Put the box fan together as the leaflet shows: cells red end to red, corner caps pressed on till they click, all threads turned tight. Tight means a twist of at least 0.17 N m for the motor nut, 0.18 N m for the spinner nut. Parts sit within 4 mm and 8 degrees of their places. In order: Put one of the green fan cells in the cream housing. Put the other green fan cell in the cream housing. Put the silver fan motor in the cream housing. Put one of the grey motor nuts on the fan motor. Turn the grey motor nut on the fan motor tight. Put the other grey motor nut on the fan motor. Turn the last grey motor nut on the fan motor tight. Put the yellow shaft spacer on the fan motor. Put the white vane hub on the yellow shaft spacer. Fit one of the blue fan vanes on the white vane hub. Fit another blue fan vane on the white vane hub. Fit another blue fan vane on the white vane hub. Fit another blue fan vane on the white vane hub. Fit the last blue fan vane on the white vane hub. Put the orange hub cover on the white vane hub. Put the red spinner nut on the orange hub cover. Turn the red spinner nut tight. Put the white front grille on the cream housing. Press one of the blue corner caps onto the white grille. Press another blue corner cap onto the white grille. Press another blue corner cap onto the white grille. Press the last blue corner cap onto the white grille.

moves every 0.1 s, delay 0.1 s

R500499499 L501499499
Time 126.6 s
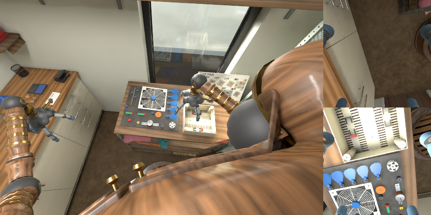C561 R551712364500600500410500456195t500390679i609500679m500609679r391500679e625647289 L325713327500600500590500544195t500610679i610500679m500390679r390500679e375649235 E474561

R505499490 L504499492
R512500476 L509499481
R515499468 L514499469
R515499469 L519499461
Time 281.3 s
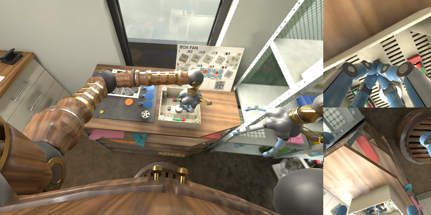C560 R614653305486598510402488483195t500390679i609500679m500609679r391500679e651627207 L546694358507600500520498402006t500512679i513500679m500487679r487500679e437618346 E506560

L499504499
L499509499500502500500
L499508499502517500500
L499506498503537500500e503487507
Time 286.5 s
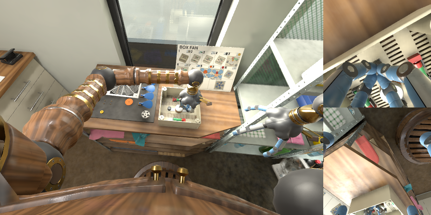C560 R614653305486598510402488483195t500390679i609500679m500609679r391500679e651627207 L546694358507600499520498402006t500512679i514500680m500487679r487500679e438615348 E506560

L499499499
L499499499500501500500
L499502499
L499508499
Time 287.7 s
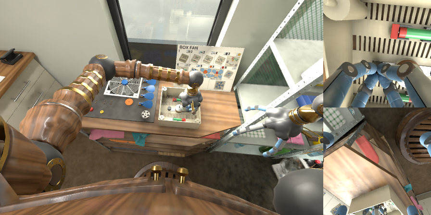C560 R614653305486598510402488483195t500390679i609500679m500609679r391500679e651627208 L546695358507600500424506436004t500513679i514500680m499489678r487502679e439604353 E506560

L499505499502548500500i495501498e506486505
L499505498503547500500t500498499r503496498e507486505
L499505498503547500500i494501497m502498501r502498499e506487504
L499505498503548500500r502499499e507489503
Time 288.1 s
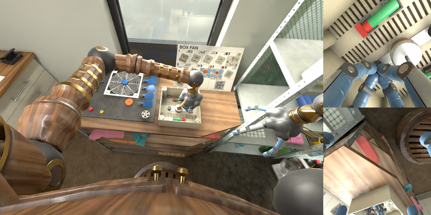C560 R614653305486598510402488483195t500390679i609500679m500609679r391500679e651627208 L547695358507600500400507504003t500512679i513500680m499490679r486500680e441596356 E506560

L498505499503548500500m503497501r502500499e506489503
L498505499503547500500i494501497m504497502e506489503
L499505499503547500500i494501497m504497502e506491502
L499505499504547500500m504496502e507491502
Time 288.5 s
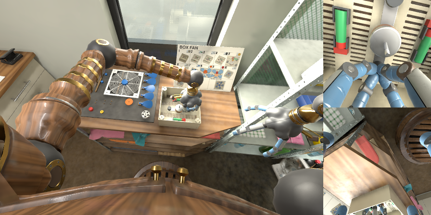C560 R614653305486598510402488483195t500390679i609500679m500609679r391500679e651627208 L547695358507600499428506570003t500512679i513501679m498490678r486501680e443590358 E506560

L499505499504547499500t500499500m505496502e507490502
L499505499503547499500i493500497e506491502
L499505500503547500500m505495503e507493501
L499505499504547500500e507493501
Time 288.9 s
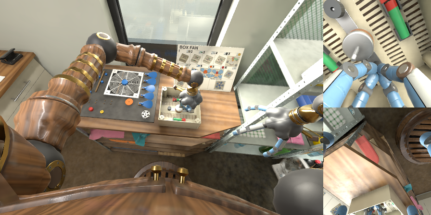C560 R614653305486598510402488483195t500390679i609500679m500609679r391500679e651627208 L546695358507600499492501600003t500512679i513501679m499490678r486501680e445584359 E506560

L499506498504548499500i493500496m505495503r503497499e507494501
L499506498504549499500r503497498e509490501
L499505499504547500500t500499499e512488501
L499501499502531500500i492499495m505493503r502499498e508491501
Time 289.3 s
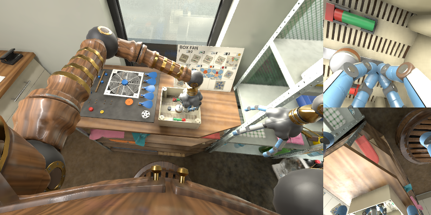C560 R615653305486599510402488483195t500390679i609500679m500609679r391500679e651628208 L546696358507600500561496580003t500512679i513501680m500490678r486500680e447580360 E506560

L499496499r502500499
L499495499499486499500i491500495m504493503e489519498
L499496499498465499500i495500497m500499500e484532496
L498498499497455500500i499500500m497504498e491525496
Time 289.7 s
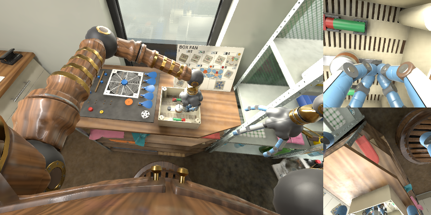C560 R614653305486598510402488483195t500390679i609500679m500609679r391500679e651627207 L546694358507600499561496579009t500512679i511500678m503483681r487500680e446579359 E506560

L499499499497453501500i501500500m497505498
L500500498497454500500
L500500499497454500500i500501500e497513497
L499500499497453500500i499500500
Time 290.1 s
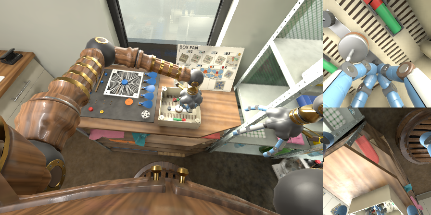C560 R614653305486598510402488483195t500390679i609500679m500609679r391500679e651627207 L546694358507600499493501600006t500512679i513500679m500487679r487500680e443589358 E506560

L499499500497453500500e499512497
L499499499497454500500
L499499499497454501500
L499500499496454501500e498516495
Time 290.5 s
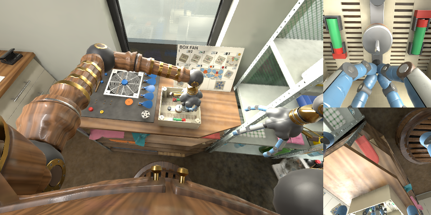C560 R614653305486598510402488483195t500390679i609500679m500609679r391500679e651627207 L546694358507600500429505570006t500512679i513500679m500487679r487500680e441594356 E506560

L499500499497453500500
L499500499497452500500e498515495
L499500499497452500500
L499499499497452500500e500516494
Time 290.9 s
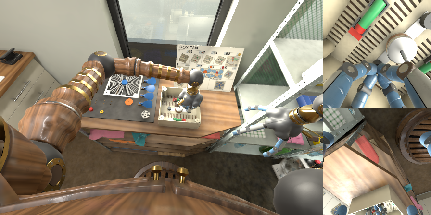C560 R614653305486598510402488483195t500390679i609500679m500609679r391500679e651627207 L546694358507600499400507503006t500512679i513500679m500487679r487500680e439601354 E506560

L499500499497452500500
L499499499497451500500
L499500499496451500500e500519492
L499500499497452500500
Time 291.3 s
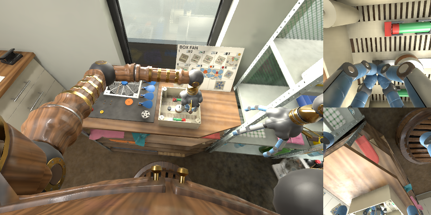C560 R614653305486598510402488483195t500390679i609500679m500609679r391500679e651627207 L546694358507600499426505433006t500512679i513500679m500487679r487500680e438610350 E506560

L499499499497452500500e501519490
L499499499497451500500
L499500499497451500500e502520489
L499500499497460500500
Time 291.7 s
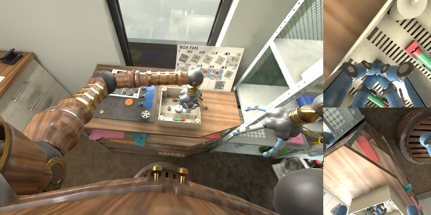C560 R614653305486598510402488483195t500390679i609500679m500609679r391500679e651627207 L546694358507600499492500400006t500512679i513500679m500487679r487500680e438619346 E506560

L499499499499479500500
hold
hold
L499506499
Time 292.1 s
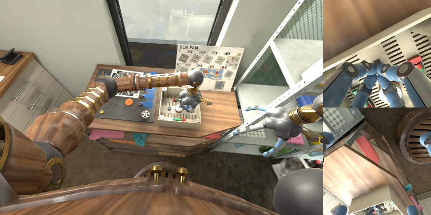C560 R614653305486598510402488483195t500390679i609500679m500609679r391500679e651627207 L546694358507600500521498402006t500512679i513500679m500487679r487500680e438623343 E506560

L499511499500504500500
L499508499501521500500e502492505
L499506499503540500500e502482511
L499506499503548500500i500501500r502499499e503480512
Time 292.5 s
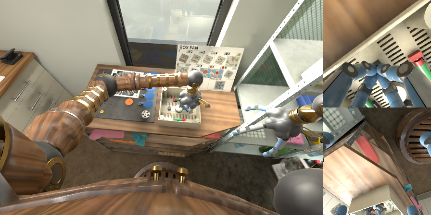C560 R614653305486598510402488483195t500390679i609500679m500609679r391500679e651628208 L547696358507600500498500400007t500513679i512498679m499486680r487503679e438622345 E506560

L499507500503551500500i501503501r502495499e502482510
L499506500502551499500t500498499m504504498r502495498e500483509
L499506499502550499500m505504498r503494498e502483508
L499506499503550499500i502503501m504504498r503493498e503483508
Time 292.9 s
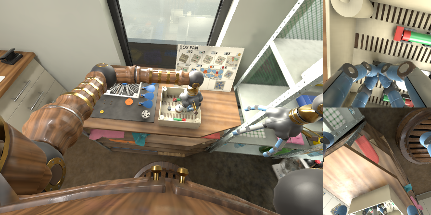C560 R614653305486598510402488483195t500390679i609500679m500609679r391500679e651627208 L547695358507600500430505428008t500514680i511498678m499486680r487504679e439612350 E506560

L498506499503550500500i502504502m502503499r504493499e504484507
L498506499504550500500i503505502m501502499e505484507
L498506499504550500500t500499500e505484506
L498507498503550500500i503507502r504498498e506486505
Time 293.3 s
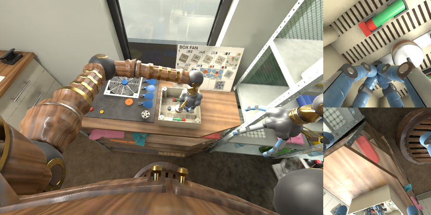C560 R614653305486598510402488483195t500390679i609500679m500609679r391500679e651627208 L547695359508600500400508496005t500512679i511497678m497487680r487499680e439604353 E506560

L498507499504549501500m504502499r502500499e508486505
L498508499504539501500i504508503m504502499r502501499e508489504
L498509500503529500500m503502499
L498511500502526500500i505509503m502502499
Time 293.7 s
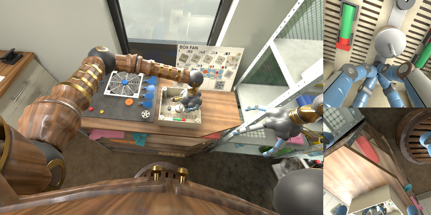C560 R614653305486598510402488483195t500390679i609500679m500609679r391500679e651627208 L547695358507600500418506557006t500512679i510497678m498486680r486501680e441597356 E506560

L498512500502525500500r504498498
L499512500501516500500i506510504r505498498
L499512500500506500500i507511504r505496497
Li508512504r506496497
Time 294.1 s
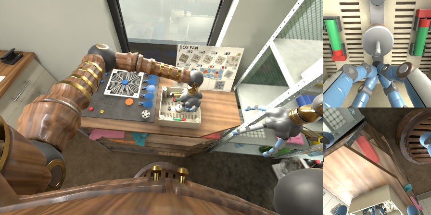C560 R615653306486598510402488483195t500390679i609500679m500609679r391500679e651628209 L547695358507600499437505577006t500512679i509497677m498486680r486503680e442595357 E506560

Lr506495497
L498512500500503500500i509513505m502501499r507496497
L498512500501511500500i510514505r507496496e503500500
L498512500502519499500r508496496e504497501
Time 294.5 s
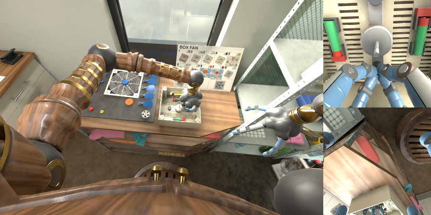C560 R615653306486598510402488483195t500390679i609500679m500609679r391500679e651628209 L547695359507600499440505580006t500512679i509497677m498486680r486501680e442594357 E506560

L498512500501517499500i511515505e503500500
L499512501500511500500i512515506m502502499r509496496e502506498
Li512516506r509496495e502507498
Li513516506
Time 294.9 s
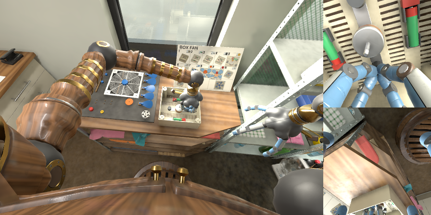C560 R615653306486598510402488483195t500390679i609500679m500609679r391500679e651628209 L547696359507600499458503590007t500512679i509498677m498486680r487500680e443592358 E506560

L498512500i513516507
Lm502503499r509496495
L498511500t500502500i517516507m502499499r506497495
L498505501t500509500i524516507m502494499r500497495
L498498501t500519501i533516506m501489499r493497495
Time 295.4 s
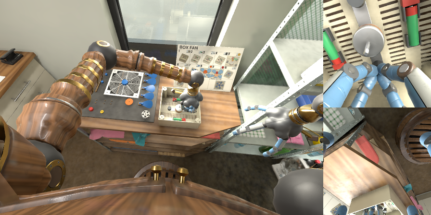C560 R615653306486598510402488483195t500390679i609500679m500609679r391500679e651628209 L547695358507600499458504591009t500514679i510500677m499485679r487499679e443592358 E506560

L497486501t500513500i534513505r488500500
L498474500t500504499i515502500r485502503
L495466499i509499500r490502504e496480504
L493462498t500498500i493491499r496502503e492475505
